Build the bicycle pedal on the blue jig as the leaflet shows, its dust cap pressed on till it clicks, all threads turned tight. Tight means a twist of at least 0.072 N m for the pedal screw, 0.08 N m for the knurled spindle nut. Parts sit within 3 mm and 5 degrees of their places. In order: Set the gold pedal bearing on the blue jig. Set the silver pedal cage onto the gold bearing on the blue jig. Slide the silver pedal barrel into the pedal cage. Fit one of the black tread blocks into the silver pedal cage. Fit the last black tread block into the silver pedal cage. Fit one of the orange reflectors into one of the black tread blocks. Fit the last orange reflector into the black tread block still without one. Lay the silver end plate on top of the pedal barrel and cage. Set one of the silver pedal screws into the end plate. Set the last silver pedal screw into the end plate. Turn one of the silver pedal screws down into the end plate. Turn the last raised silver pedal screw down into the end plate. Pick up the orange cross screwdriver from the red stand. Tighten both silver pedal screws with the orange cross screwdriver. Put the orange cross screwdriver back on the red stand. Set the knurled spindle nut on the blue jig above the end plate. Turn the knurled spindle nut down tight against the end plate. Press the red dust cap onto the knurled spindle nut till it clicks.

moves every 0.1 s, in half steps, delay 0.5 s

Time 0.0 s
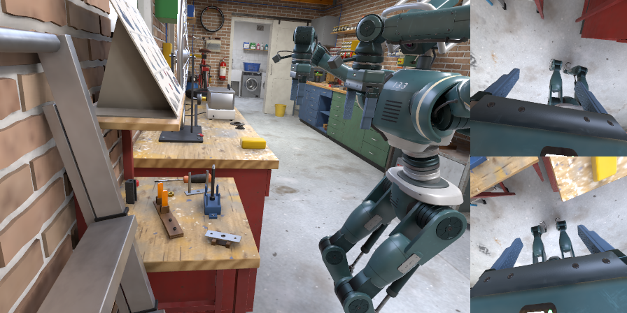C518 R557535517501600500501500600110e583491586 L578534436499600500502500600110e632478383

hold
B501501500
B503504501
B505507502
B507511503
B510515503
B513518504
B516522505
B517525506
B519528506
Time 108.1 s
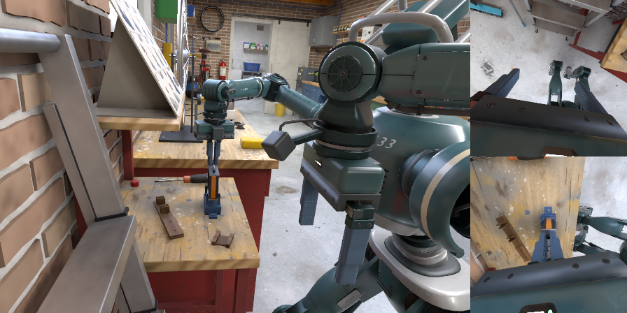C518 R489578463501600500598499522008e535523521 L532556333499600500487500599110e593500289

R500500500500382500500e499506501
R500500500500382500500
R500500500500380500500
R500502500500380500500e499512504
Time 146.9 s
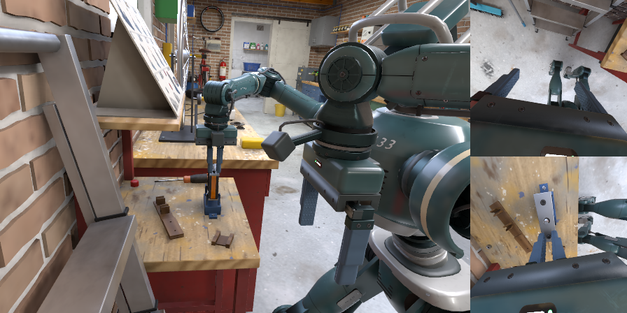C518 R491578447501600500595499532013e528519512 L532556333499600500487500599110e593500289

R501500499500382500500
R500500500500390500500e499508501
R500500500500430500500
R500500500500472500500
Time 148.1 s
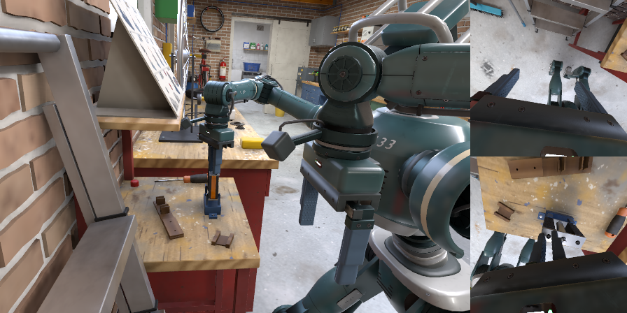C518 R491578447501600500442500581013e526525513 L532556333499600500487500599110e593500289

R500500500500620500500
R499500501500620500500e504484496
R499500501500620500500
R500500500500620500500
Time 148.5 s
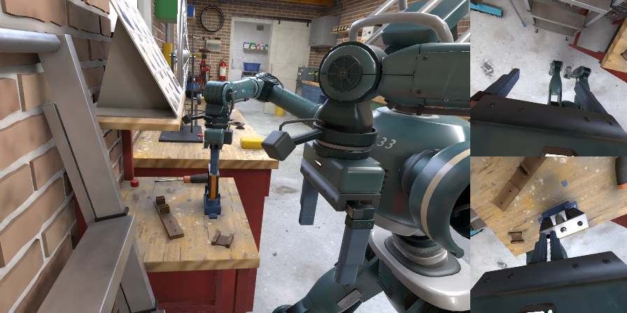C518 R491578447501600500517500599008e527523513 L532556333499600500487500599110e593500289

R500500500500620500500e504484496
R500500500500602500510
R500500500500522500505
R500500500500434500500
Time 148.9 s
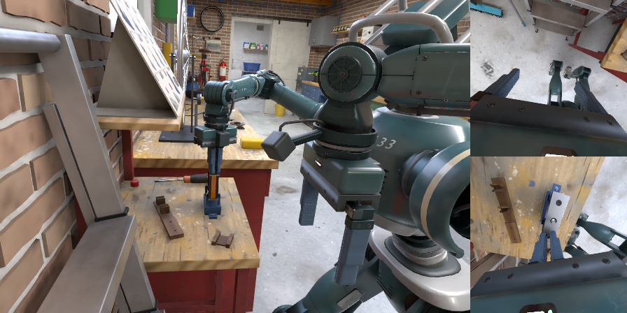C518 R491578447501600500587499549008e528520512 L532556333499600500487500599110e593500289

R500500500500390500500e497512503
R500500500500382500500
R500500500500380500500
R500500500500378500500e496514504
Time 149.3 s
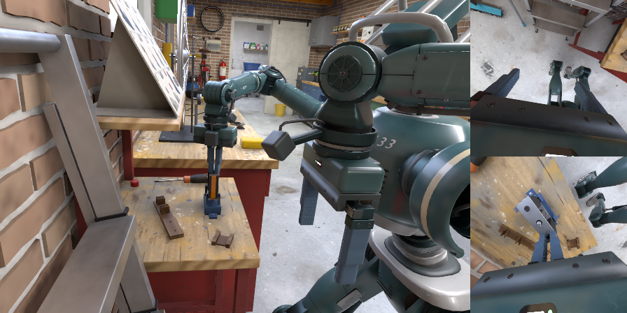C518 R491578447501600500595499468010e528516511 L532556333499600500487500599110e593500289

R500500500500380500500
R500500500500380500500
R500502500500382500500e497512503
R500500500500382500500
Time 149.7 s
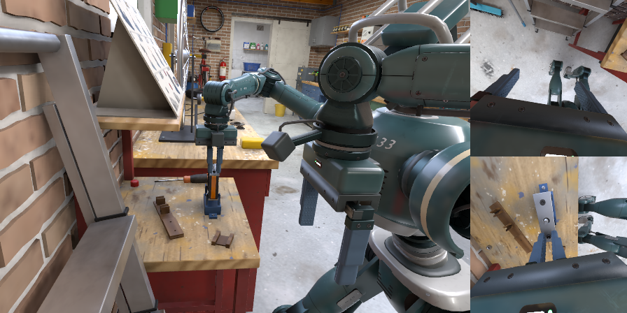C518 R491578447501600500595499531013e528519512 L532556333499600500487500599110e593500289

R500500500500380500500
R500500500500398500487e499508501
R500500500500480500500
R500500500500568500500
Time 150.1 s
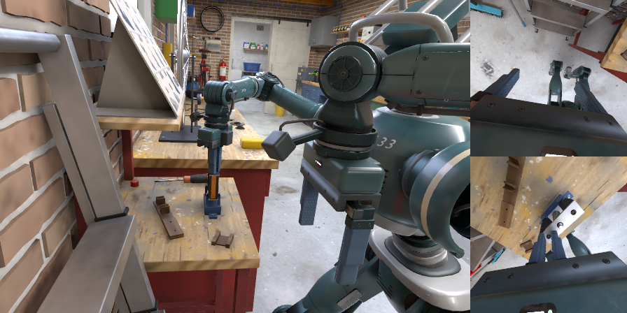C518 R491578447501600500535499594013e527523513 L532556333499600500487500599110e593500289

R500500500500610500500e503486497
R500500500500618500500
R500500500500620500500
R500500500500618500500e504484496
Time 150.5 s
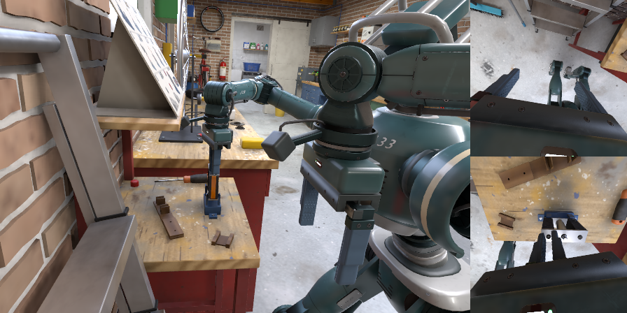C518 R491578447501600500454500589011e526525513 L532556333499600500487500599110e593500289

R500500500500618500500
R500498500500620500500
R500498500500618500500e506482497
R500498500500620500500
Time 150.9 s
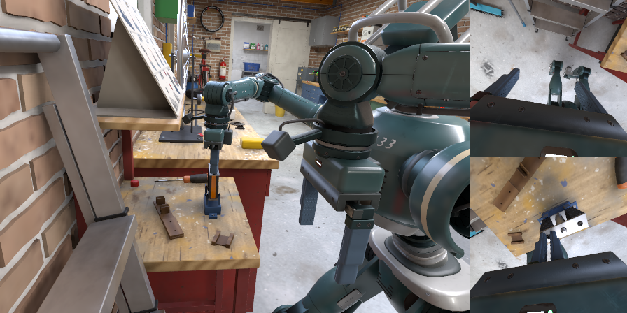C518 R491578447501600500518500598008e527523513 L532556333499600500487500599110e593500289

R500498500500620500500
R500500500500604500510
R500500500500522500505e501494499
R500500500500432500500
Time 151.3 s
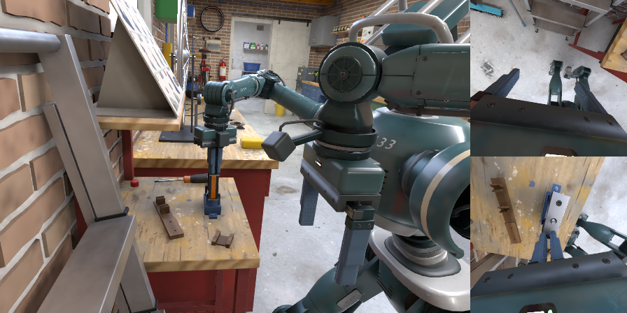C518 R491578447501600500587499549008e527520512 L532556333499600500487500599110e593500289

R500500500500390500500
R500500500500380500500e496514504
R500500500499382501500
R500500500500380500500
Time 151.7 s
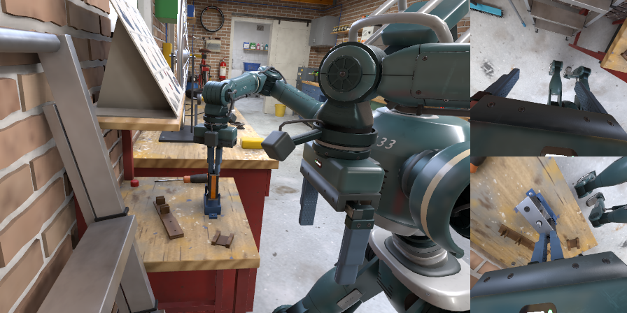C518 R491578447501600500595499468012e528517512 L532556333499600500487500599110e593500289

R500500500500382500500e496514501
R500500500500380500500
R500500500500380500500e497508500
R500500500500382500500
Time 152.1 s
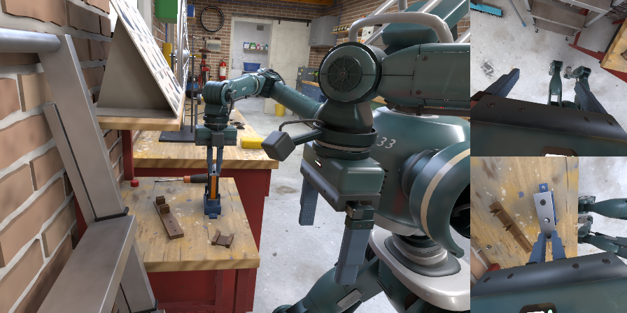C518 R491578447501600500595499531013e528519512 L532556333499600500487500599110e593500289

R500500500500380500500
R500500500500398500487
R500502500500478500500e500500500
R500500500500566500500
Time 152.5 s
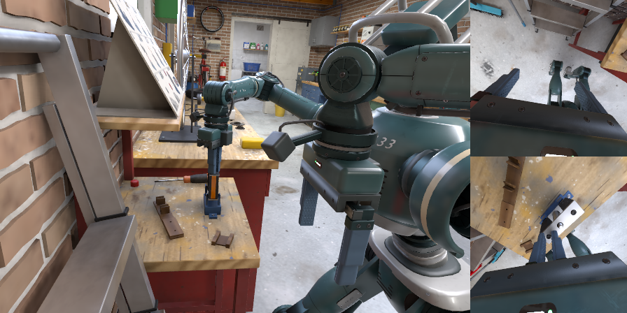C518 R491578447501600500535500594013e527522513 L532556333499600500487500599110e593500289

R500500500500610500500
R500500500500620500500e504486499
R500500500500618500500
R500500500500618500500e506482497
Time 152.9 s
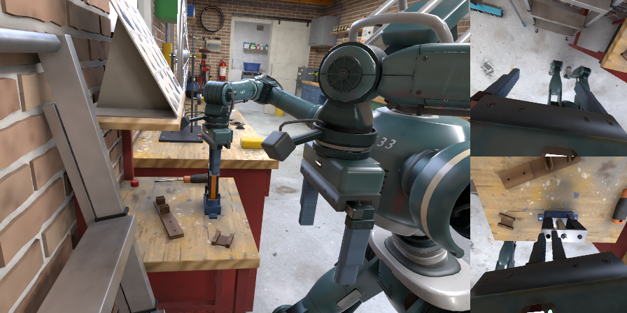C518 R491578447501600500454500589013e526525513 L532556333499600500487500599110e593500289

R500500500500620500500
R500500500500620500500
R500500500500620500500e504484496
R500500500500620500500
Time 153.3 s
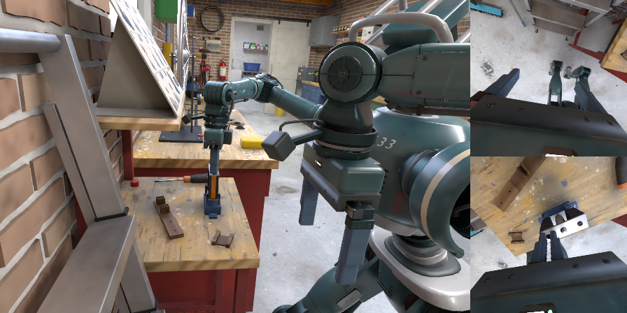C518 R491578447501600500518500598009e527523513 L532556333499600500487500599110e593500289

R500500500500618500500
R499500501500604500510e504484496
R499498501500520500505
R500500500500434500500
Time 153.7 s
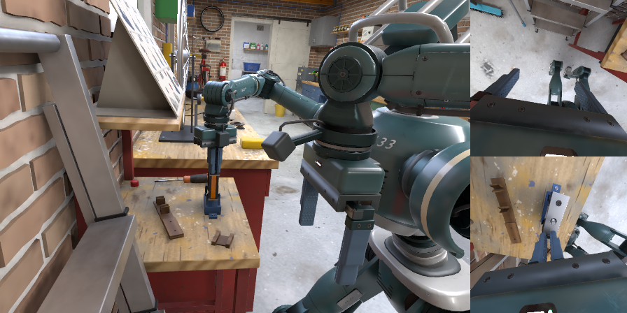C518 R491578447501600500587499549008e527520512 L532556333499600500487500599110e593500289

R500502500500390500500
R500500500500382500500e497512503
R500500500500382500500
R501500499500378500500
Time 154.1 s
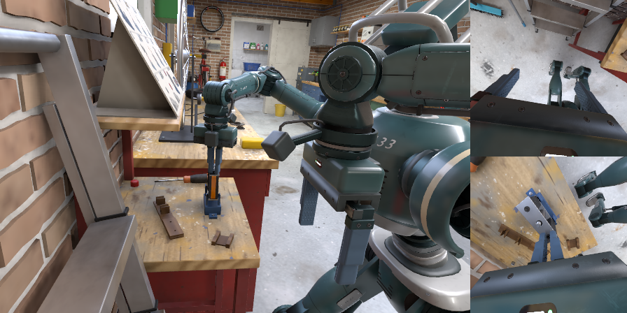C518 R491578447501600500595499468008e528517511 L532556333499600500487500599110e593500289

R500500500500380500500e496514504
R500500500500380500500
R500500500500382500500
R500500500500380500500e499508501
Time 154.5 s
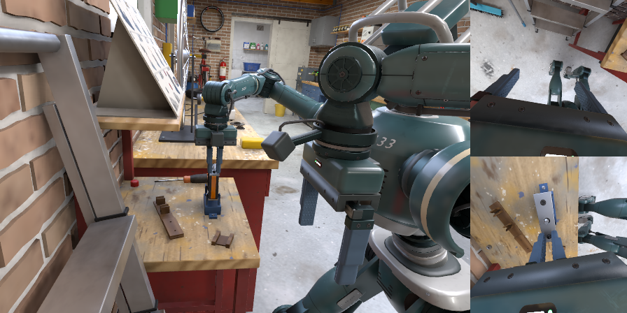C518 R491578447501600500595499531013e528519512 L532556333499600500487500599110e593500289

R500500500499380501500
R501500499500390500500
R500500500500430500500
R500500500500472500500
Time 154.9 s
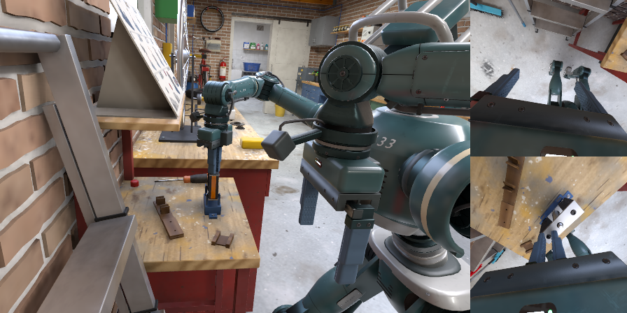C518 R491578447501600500536499593013e527522513 L532556333499600500487500599110e593500289

hold
R500500500
R500500500500510500487
R500500500500550500500
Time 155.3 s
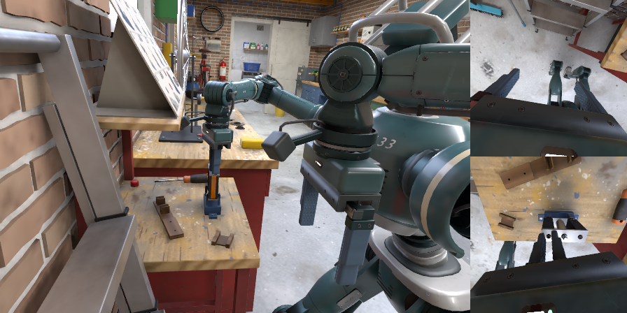C518 R491578447501600500453500588013e526525513 L532556333499600500487500599110e593500289

R500500500500594500500e503486497
R500500500500616500500
R500500500500620500500
R499500501500618500500e504484496
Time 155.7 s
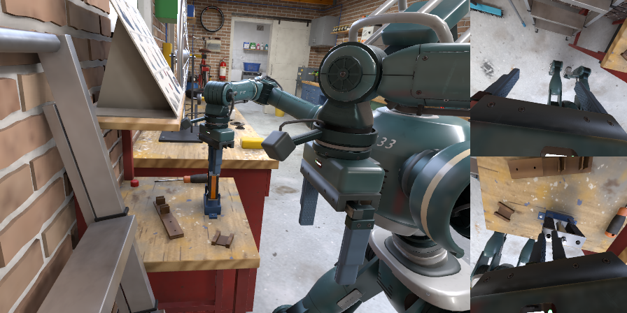C518 R491578447501600500442500582013e526525513 L532556333499600500487500599110e593500289

R499500501500618500500
R499500501500620500500
R500500500500620500500e504484496
R500500500500620500500
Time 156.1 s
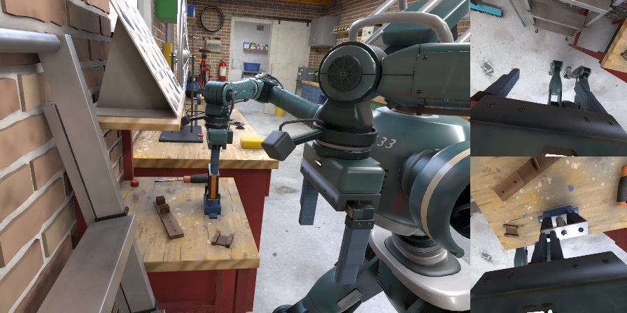C518 R491578447501600500496500600008e526523513 L532556333499600500487500599110e593500289

R500500500500620500500
R500500500500618500500e504482496
R500500500500604500510
R500500500500524500505
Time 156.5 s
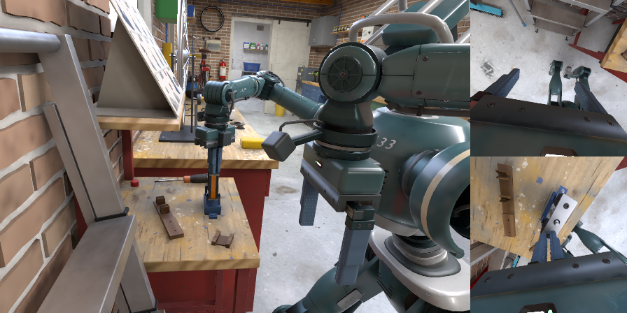C518 R491578447501600500575499567008e527521513 L532556333499600500487500599110e593500289

R500500500500432500500
R499500501500388500500e497512503
R500500500500380500500
R500498500500382500500
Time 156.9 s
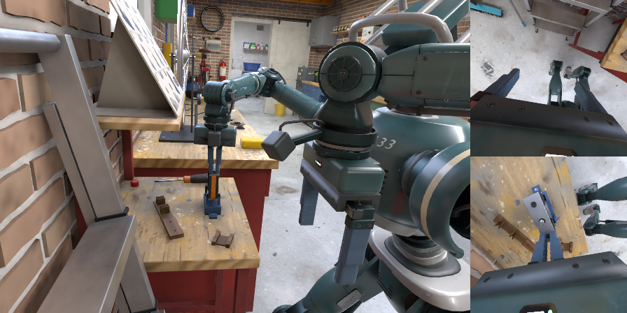C518 R491578447501600500599499486008e528517512 L532556333499600500487500599110e593500289

R500500500500382500500e496514504
R500502500500382500500
R501500499500380500500
R500500500500380500500e497512503
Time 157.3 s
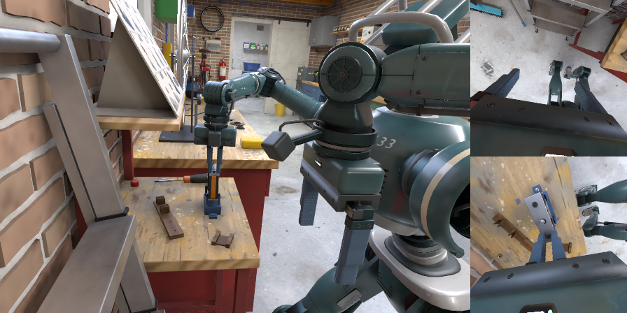C518 R491578447501600500599499511013e528518512 L532556333499600500487500599110e593500289

R500500500500382500500
R500500500500380500500
R501502501500396500487e499508501
R500500500500480500500
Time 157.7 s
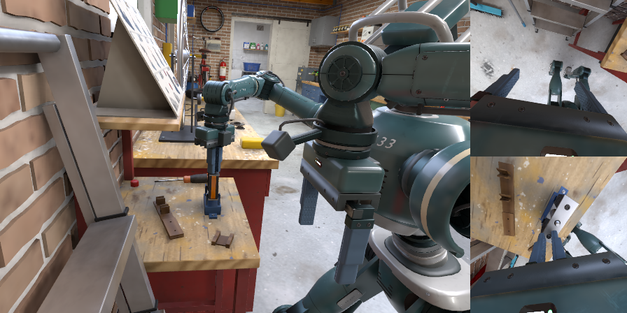C518 R491578447501600500556500583013e527521513 L532556333499600500487500599110e593500289

R500500500500568500500
R499500499500610500500e504488499
R500498500500618500500
R500498500500618500500
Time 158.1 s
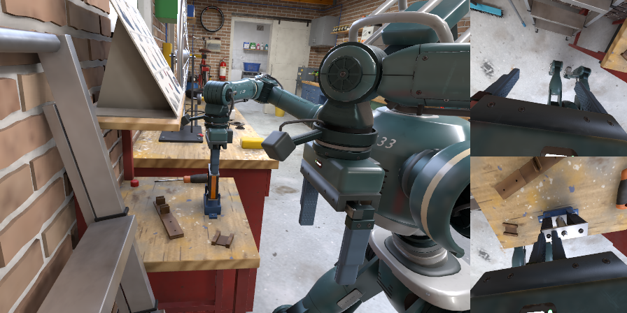C518 R491578447501600500471500596013e526525513 L532556333499600500487500599110e593500289

R500500500500620500500e504484499
R500500500500618500500
R500500500500620500500
R500500500500620500500e504484496
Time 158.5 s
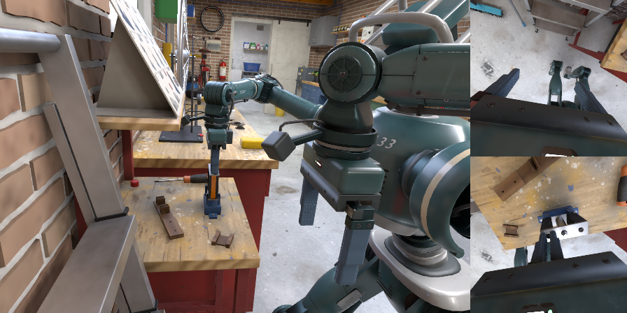C518 R491578447501600500496500600008e526523513 L532556333499600500487500599110e593500289

R500500500500620500500
R499498501501618501500
R499498501501602501510e506482494
R500498500500522500505
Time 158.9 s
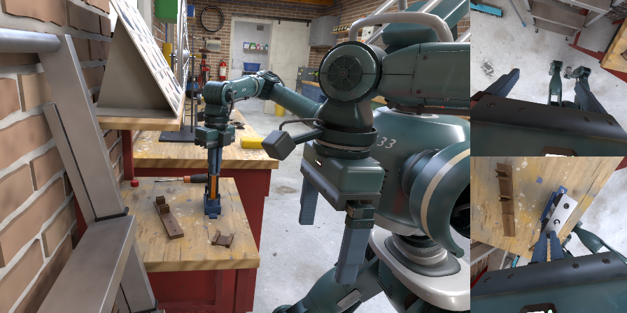C518 R491578447501600500574499567008e527521513 L532556333499600500487500599110e593500289

R500500500500434500500
R500502500500390500500
R500500500500380500500e496514504
R500500500500382500500
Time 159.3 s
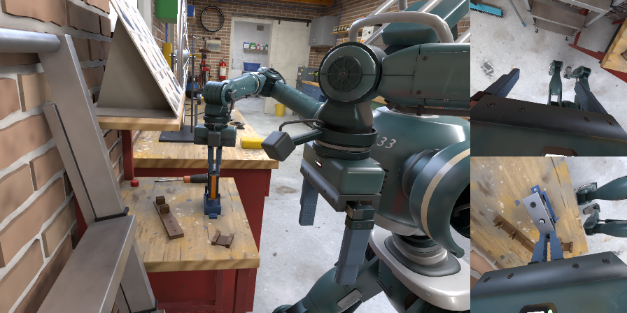C518 R491578447501600500599499485008e528518512 L532556333499600500487500599110e593500289

R500500500500380500500
R500500500500382500500e497512503
R500500500500380500500
R501500499500380500500
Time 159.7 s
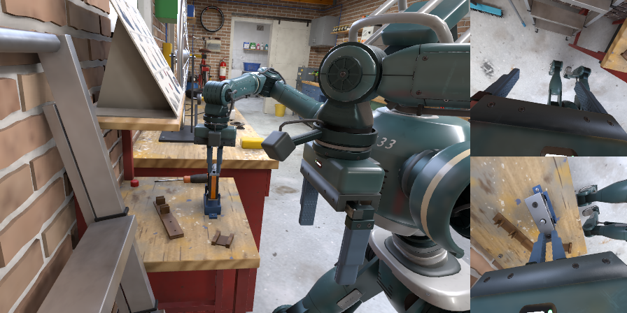C518 R491578447501600500599499510013e528519512 L532556333499600500487500599110e593500289

R500502500500382500500e497508500
R500500500500380500500
R500500500500398500487
R500500500500480500500
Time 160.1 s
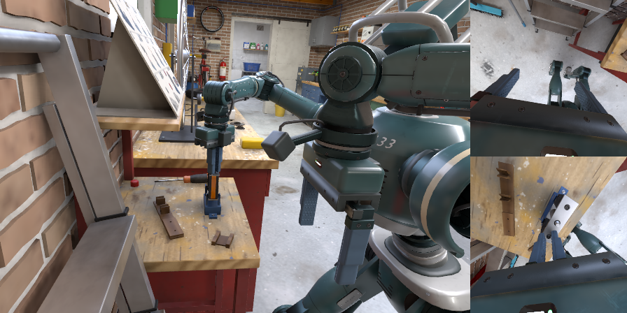C518 R491578447501600500556499583013e527522513 L532556333499600500487500599110e593500289

R500500500500566500500e503490500
R500500500500612500500
R500500500500620500500
R500500500500618500500e504486496
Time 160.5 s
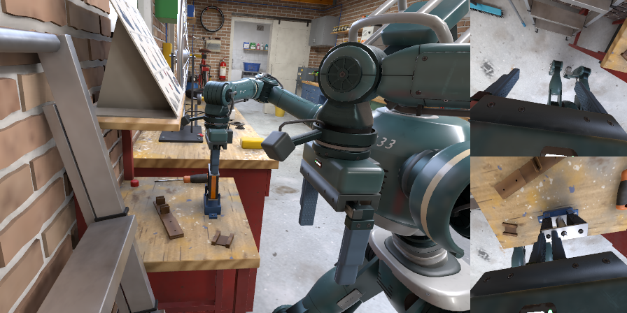C518 R491578447501600500470500595013e526524513 L532556333499600500487500599110e593500289

R500500500500620500500
R499500501500620500500
R499500501500622500500e504482496
R500500500500620500500
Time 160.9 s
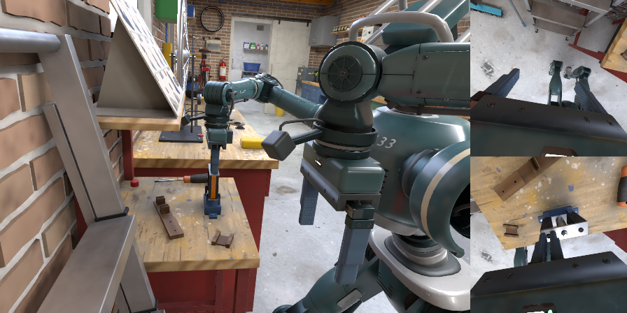C518 R491578447501600500496500600008e526523513 L532556333499600500487500599110e593500289

R500500500500618500500
R500500500500620500500e504484496
R500500500500604500510
R500500500500520500505
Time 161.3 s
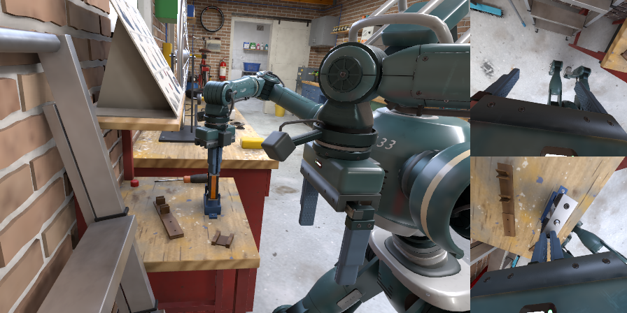C518 R491578447501600500574499567008e527521513 L532556333499600500487500599110e593500289

R500500500500432500500
R500500500500390500500e497512503
R500500500500382500500
R500500500500380500500
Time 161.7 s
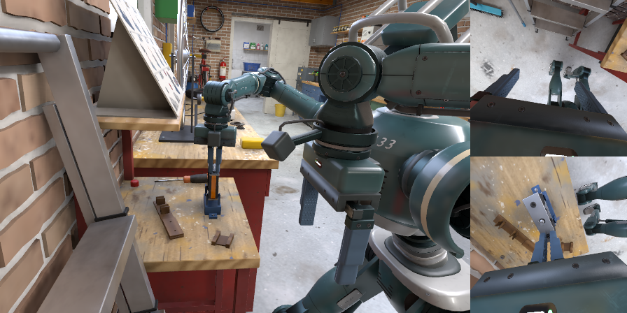C518 R491578447501600500599499484008e528517512 L532556333499600500487500599110e593500289

R500500500500382500500e496514504
R500500500500380500500
R500500500500380500500e497510503
R500500500500382500500
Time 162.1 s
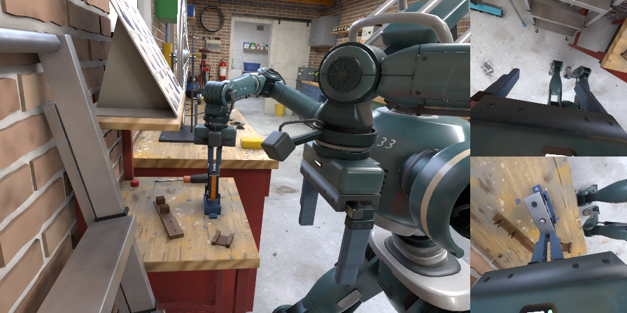C518 R491578447501600500599499510012e528519512 L532556333499600500487500599110e593500289

R500500500500382500500
R500500500500380500500e497508500
R501502501500388500500
R500500500500430500500
